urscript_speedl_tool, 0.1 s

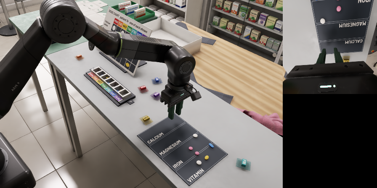R 118 672 698, 0 100 0, -78 0 -62, 26. Base. Camera 729, 0 64 77, 100 1 0

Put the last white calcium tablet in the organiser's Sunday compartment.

speedl(in_tool([0.237, -0.027, 0.008, 0.00, 0.00, 0.00]), a=5)
rq_move(194)
set_base([0.000, 0.000, 0.00])
